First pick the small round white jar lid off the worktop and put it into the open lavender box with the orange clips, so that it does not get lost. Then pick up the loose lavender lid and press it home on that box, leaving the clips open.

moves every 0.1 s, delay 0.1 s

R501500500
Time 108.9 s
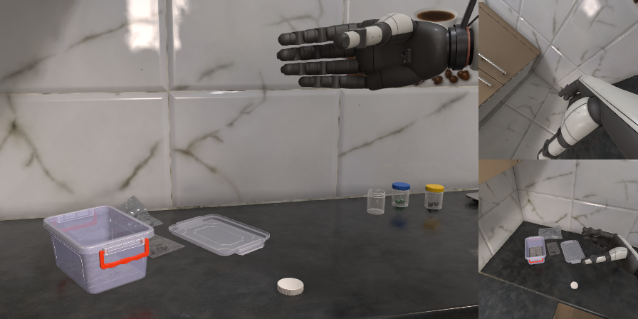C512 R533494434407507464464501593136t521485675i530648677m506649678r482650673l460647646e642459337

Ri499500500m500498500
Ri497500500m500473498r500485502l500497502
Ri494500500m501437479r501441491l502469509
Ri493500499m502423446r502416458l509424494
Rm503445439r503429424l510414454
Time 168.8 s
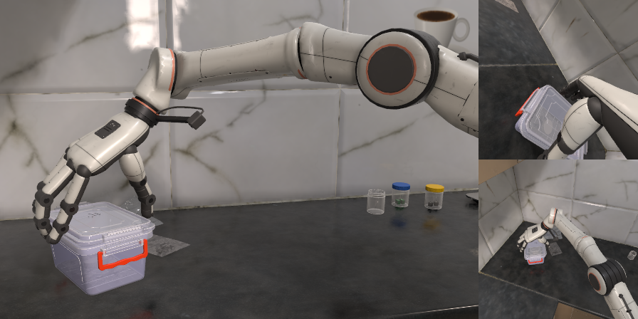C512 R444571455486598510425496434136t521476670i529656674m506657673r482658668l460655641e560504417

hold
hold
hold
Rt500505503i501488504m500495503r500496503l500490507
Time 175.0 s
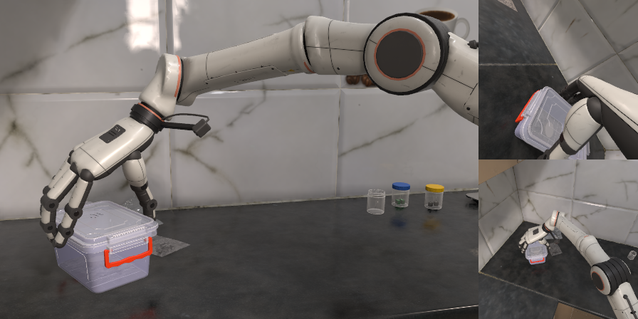C512 R445572454484598512424496435136t522471668i530653675m505654675r482652671l461651643e562499414

Rt500502500i500506495l499505497
Rt500504502i500502498
Rt502502501l500501499
R501495499t500501501i500501500
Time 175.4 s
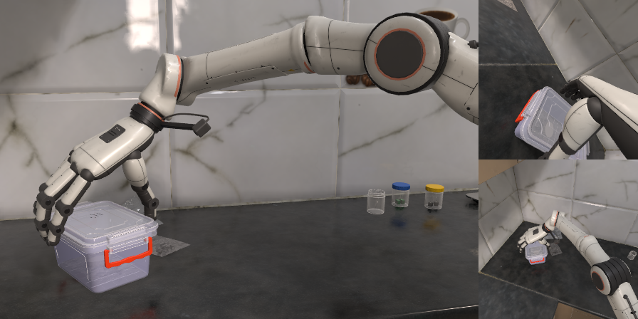C512 R445572454484598512424496435136t522474669i530658671m505659672r482660667l460656640e562499414

R501487499l500501499
R501481499
R501480500
R501485499
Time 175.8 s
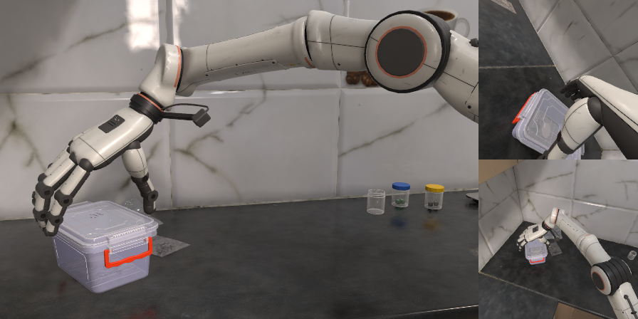C512 R445565454484598512424496435136t522474669i530659671m505659672r482660667l460657639e562498414

R502492499
hold
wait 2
Rt505503501i500502499m500501500
Rt543531506i502512494m500509499r500503499
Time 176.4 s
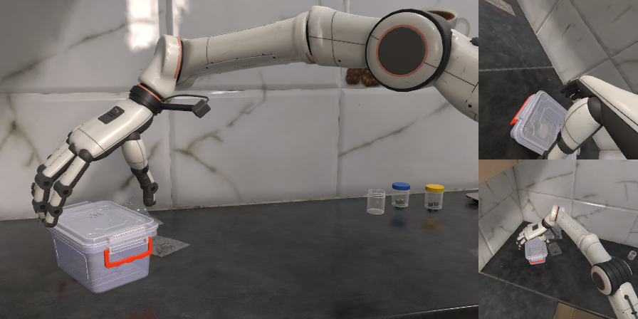C512 R445564454484598512424496435136t522474669i530659671m505659672r482660667l460657639e563498414

Rt580575492i504526484m500523495r498515494l497503498
Rt580616463i506531479m501546482r496526489l492507494
R501499499t530633437i506529476m501543479r495532483l488509491
Rt484601444i504518483m501528482r496524484l488511489
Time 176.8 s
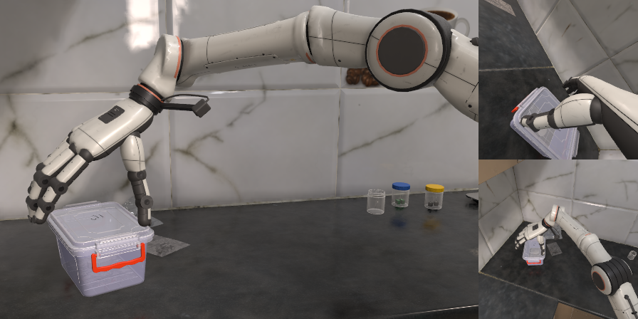C512 R445564454484598512424496435105t613566651i535689652m506697661r479681658l454662635e563498414

Rt467554471i502511489r497514488
Rt481516493i499501500m500505495r498509491l496507492
Rt491496506i492473524m499480515r499496504l498502497
Rt490475515i486427543m499412530r502444528l502476516
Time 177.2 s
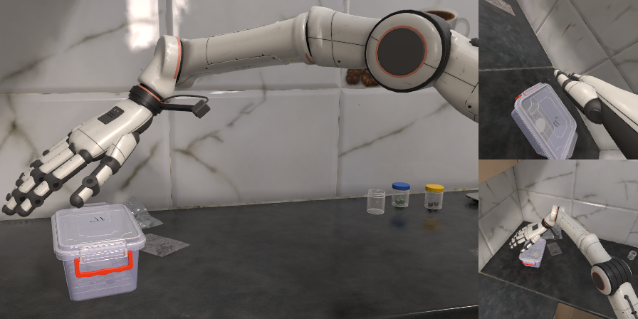C512 R445564454484598512424496435044t586643608i537701641m506715648r475702642l444672624e563498414

Rt478455516i488387534m501360492r507377509l513417520
Rt462441504i496399513m503378442r510369449l522389481
Rt459446492i501441498r508421427l519415444
Rt471464492i501480496r504477449l514467448
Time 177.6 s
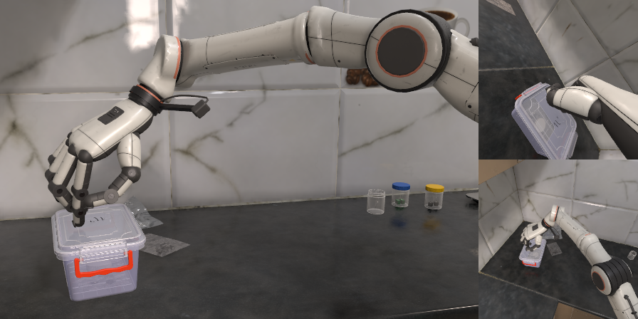C512 R445564454484598512424496435000t547581621i524577679m508563618r485558613l464558612e563498414

Rt486484496i500496499m501497490r501498486l505496478
Rt496497497i500498499m500500493r500499493l501500492
R501498501498502500500t496497497i500495498
R501496504494506501500r500501496
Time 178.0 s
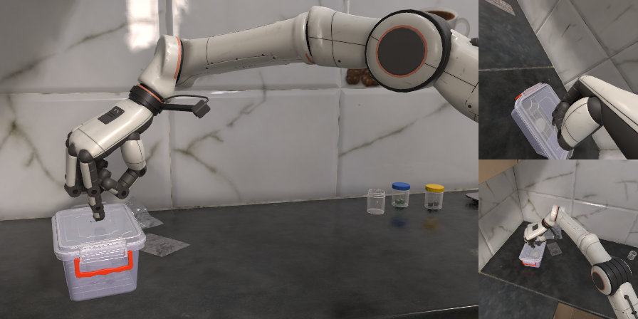C512 R445564454484598512424496435000t533565616i524573678m509561607r486557596l468555587e562498414

R501494508490511503500i500496499
R500493511486515505500i499505502
R499495513484517506500i500499500
R500501515483518506500
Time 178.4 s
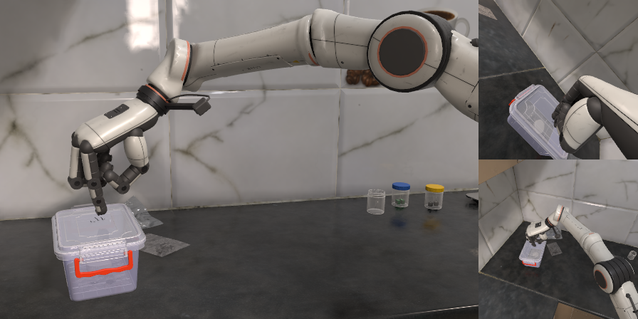C512 R444562458480598496413480455000t530563614i524572678m508562605r486557594l469555585e565498418

R500505514484517505500
R500506510489513504500
R500504505493508503500
hold
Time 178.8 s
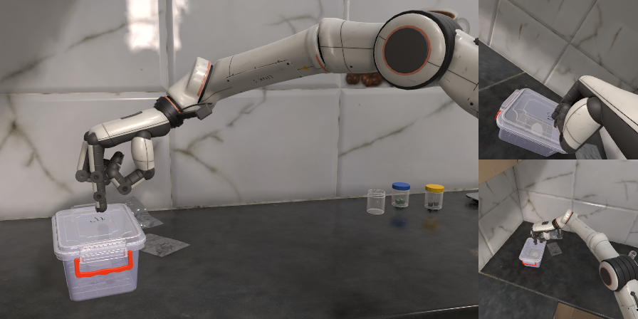C512 R443564462473595483408470476000t530563614i524568677m508562605r486557594l469555585e568497421

R501499500500501501500
hold
hold
R501500499
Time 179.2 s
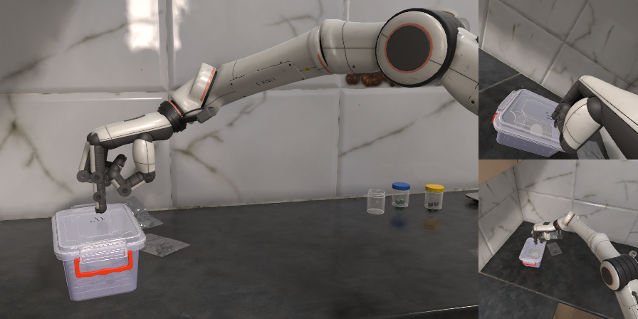C512 R443564463472594482408468478000t530563614i524568677m508562605r486557594l469555585e568497421

R501502499
R501504499
R502505499
R502504499
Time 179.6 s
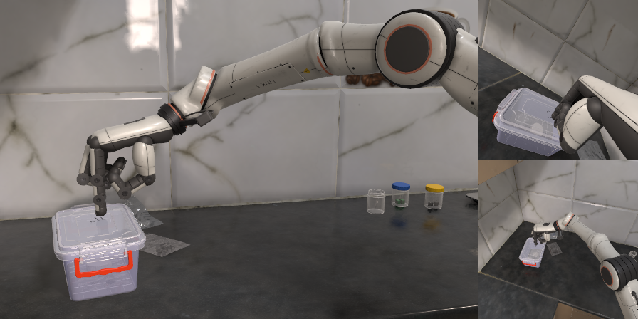C512 R443566463471594482408468478000t530563614i524568677m508562605r486557594l469555585e568497421

R501499499
hold
R501499499
Ri500499500
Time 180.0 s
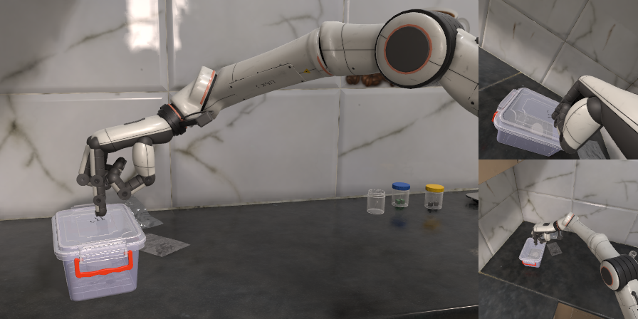C512 R443565463472594482408468478000t530563614i524568677m508562605r486557594l469555585e568497421

hold
hold
R504499499i500501500
R506500499
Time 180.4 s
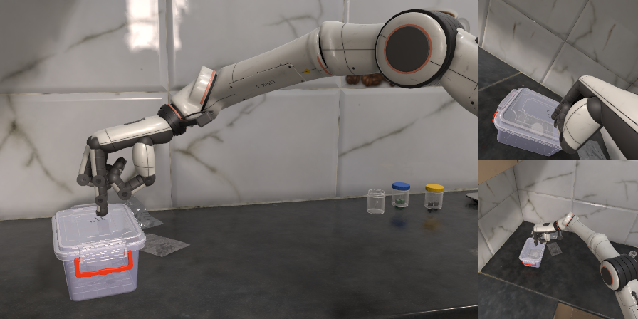C512 R443566463472594482408468478000t530562614i525566676m508562605r486557594l469555585e568497421

R504500501
R500499502i499503501
R498499502
R497500500
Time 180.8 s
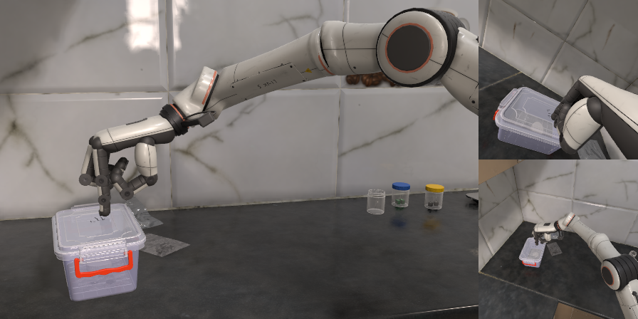C512 R443566463472594482408468478000t529562614i525566676m508562605r486557594l469555585e568497421

R497500498i499504501
R498500496i499505502
R499498495i499503501
R501498495
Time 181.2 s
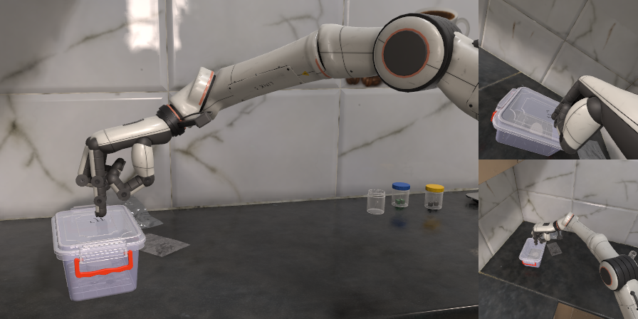C512 R442566462472594482408468478000t530562614i524569677m508562605r486557594l469555585e567498421

R503499496i500501500
R504499498
R504498500i500499500
R503499502i499503501
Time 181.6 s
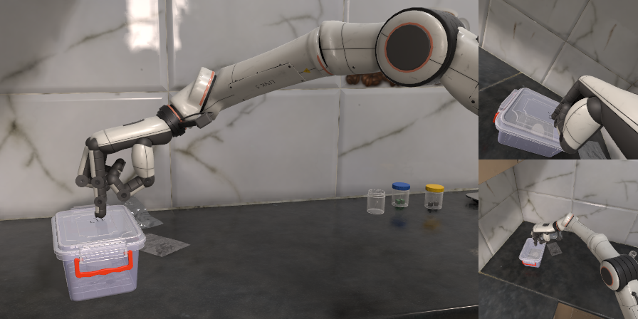C512 R443566462472594482408468478000t530562614i525567676m508562605r486557594l469555585e568496420

R502499501i500502501
hold
Ri500499500
hold
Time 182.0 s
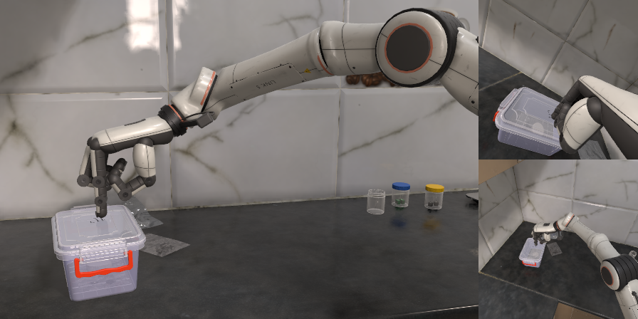C512 R443566462472594482408468478000t530562614i525568677m508562605r486557594l469555585e568497421

hold
R501501499
R501504499i500499500
R502506499
R502508499
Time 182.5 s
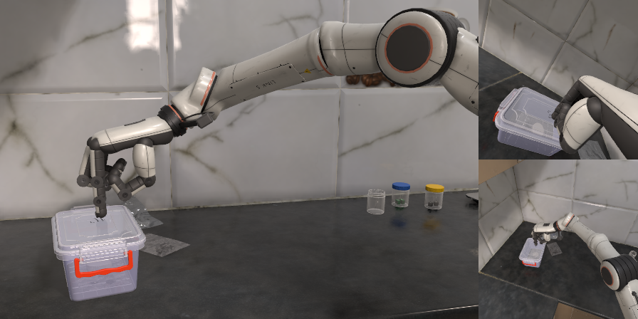C512 R443566462471594482408468478000t530562614i525567677m508562605r486557594l469555585e568497421

R502509499i500501500
R502511499
hold
Ri499503501
